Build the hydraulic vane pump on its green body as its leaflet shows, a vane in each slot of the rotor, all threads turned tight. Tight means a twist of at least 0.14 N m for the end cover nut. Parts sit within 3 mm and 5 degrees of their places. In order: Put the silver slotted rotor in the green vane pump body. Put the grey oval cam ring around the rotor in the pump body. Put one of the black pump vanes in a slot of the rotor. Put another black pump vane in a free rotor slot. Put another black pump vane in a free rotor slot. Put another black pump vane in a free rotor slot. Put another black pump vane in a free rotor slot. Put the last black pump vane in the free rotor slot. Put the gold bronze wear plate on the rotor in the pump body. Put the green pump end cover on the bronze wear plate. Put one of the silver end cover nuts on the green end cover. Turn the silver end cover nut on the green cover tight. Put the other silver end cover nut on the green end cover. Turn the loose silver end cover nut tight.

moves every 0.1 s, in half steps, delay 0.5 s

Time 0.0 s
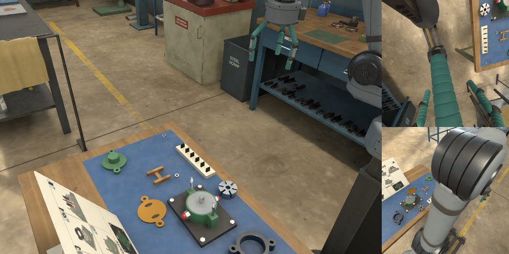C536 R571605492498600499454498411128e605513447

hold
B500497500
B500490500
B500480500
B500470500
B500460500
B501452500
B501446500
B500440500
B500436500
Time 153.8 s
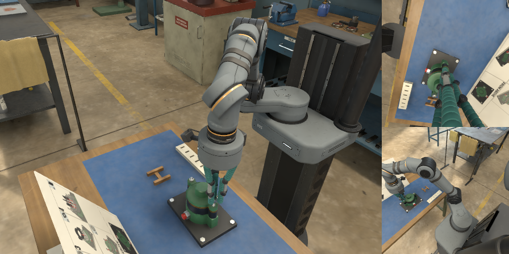C536 R518650379500600500517500402011e536565434

R496504501502500500500
R496506501
R498508498
R500508498
R500508500
R500510500
R500510500
R500506502
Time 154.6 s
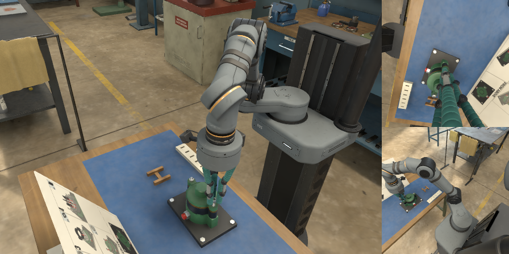C536 R517651379500600501517501402011e536566433

R498504502
hold
hold
R498504502500544500500
R498504502500588500500
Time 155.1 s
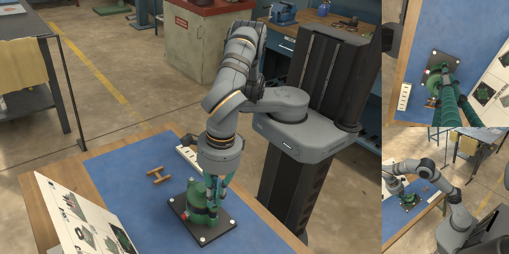C536 R517653379500600501518501402011e535566433

R498504502502606500500
R498504502502608500500
R498504502500610500500
R498504502500610500500
R498504502502608500500e498508500
R498504502502608500500
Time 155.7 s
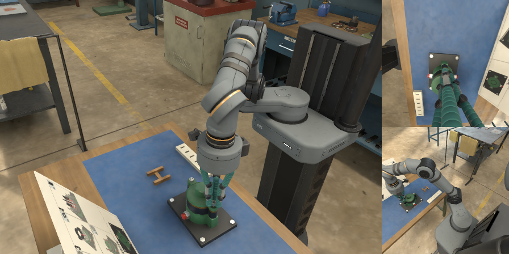C536 R517653379500600500467500405011e535566433

R498504502500610500500
R498504502500610500500
R498504502500608500500
R498504502500608500500
R498504502500610500500e498508500
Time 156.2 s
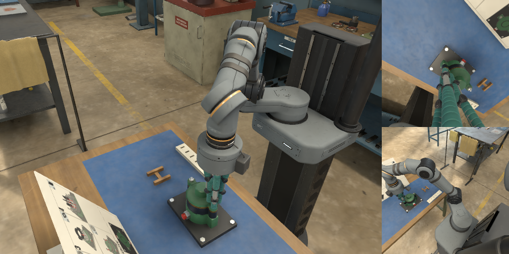C536 R517653379500600501403500476011e535567433

R498504502500610500500
R498504502500608500500
R498504502500610500500
R498504502500610500500
R498504502502608500500
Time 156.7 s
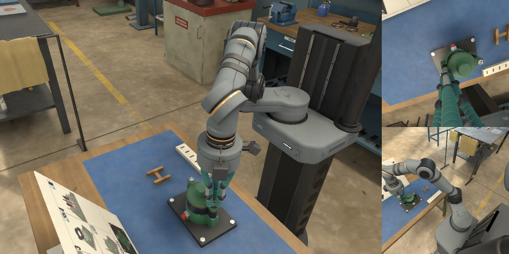C536 R517653379500600501428499569011e535567433

R498504502502608500500e498508500
R498504502500610500500
R498504502500610500500
R498504502500610500500
R498504502502608500500
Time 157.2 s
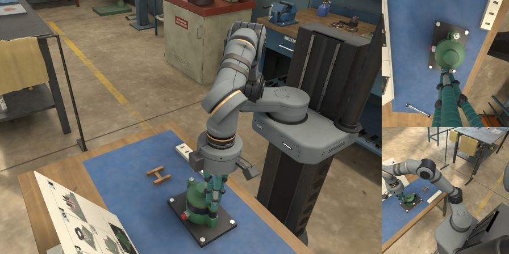C536 R517653379500600501519500598011e535568433

R498504502502608500500e498512500
R498504502502610500500
R498504502500602500500
R498504502500564500500
R498504502502524500500
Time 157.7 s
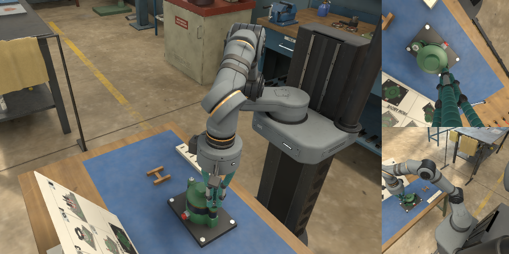C536 R517653379500600500593500537011e535569434

hold
R498504502500502500500
hold
hold
R500500500500500500500
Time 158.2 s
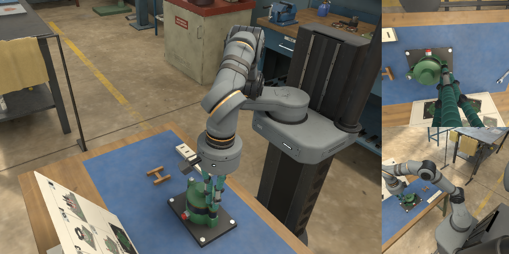C536 R517653379500600500595500470011e535570434

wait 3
R500500500500500500510
R500500500500500500507
hold
hold
R500500500500498500500
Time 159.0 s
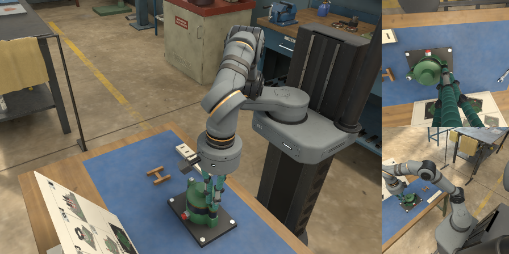C536 R517653379500600500595500469011e535570434

R498502500502464500500
R498502500502420500500
R500502500500398500500
R500502502498392500500
R500500502500392500500
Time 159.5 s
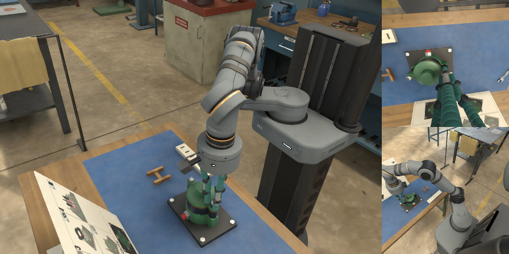C536 R517653379500600500595500470018e535570434

R500500500500392500500
R500500498500392500500
R500500500500392500500
R500498500500392500500
R500500500500392500500
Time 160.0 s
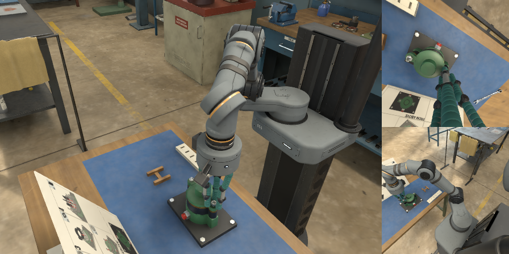C536 R517654379500600500589500546018e535569434

R500500500500392500500e500502500
R500500500500392500500
R500500500500392500500
R500500500500390500500
R500500500500392500500
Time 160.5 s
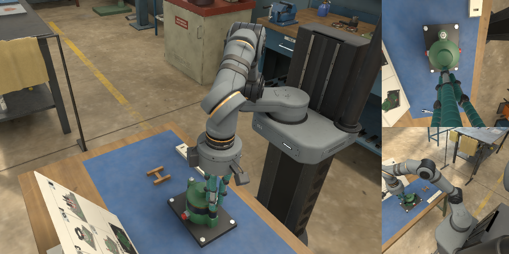C536 R517654379500600501509499600018e535567433

R500500500500392500500
R500500500500392500500
R500500500502392500500
R500500500502392500500
R500500500500392500500e498504500
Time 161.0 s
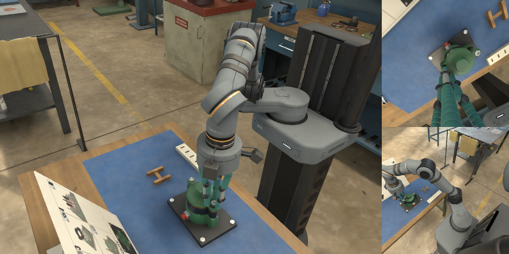C536 R517654379500600500420499561018e535567433

R500500500500392500500
R500500502500392500500
R500500500500392500500
R500500498500392500500
R500500500500392500500
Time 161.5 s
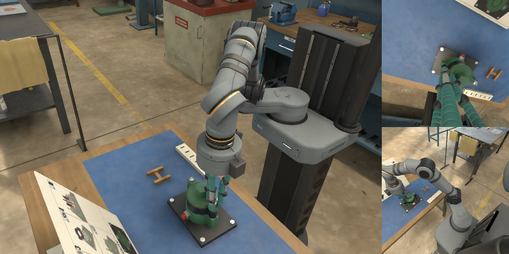C536 R517654379500600501406500466018e535567433

R500500500500394500500
R500500500500428500500
R500500500500470500500
hold
hold
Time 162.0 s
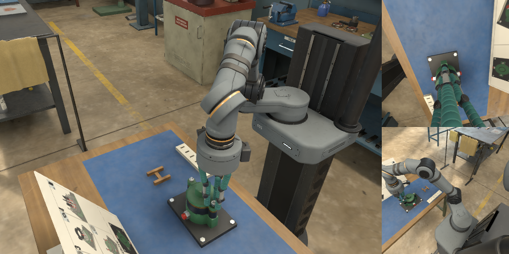C536 R517654379500600501479501402018e535566433

R500500500500500500481
hold
hold
hold
hold
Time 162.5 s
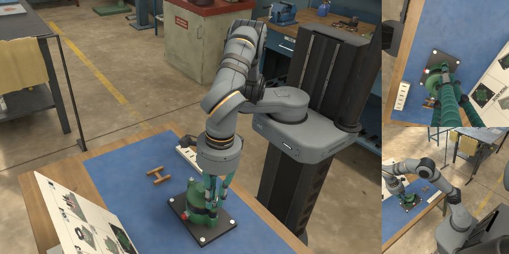C536 R517654379500600500521500402018e535566433

hold
hold
hold
R498500502500504500500
R498500502500538500500
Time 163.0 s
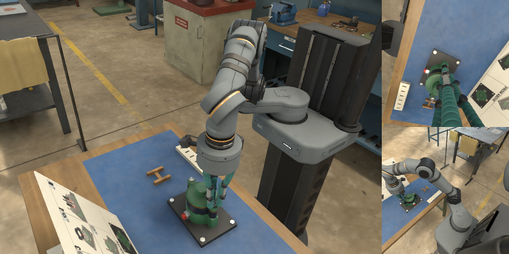C536 R517654379500600500522500402012e535566433

R498500502502582500500e498506500
R498500502502606500500
R498500502500612500500
R498500502500612500500
R498500502502612500500
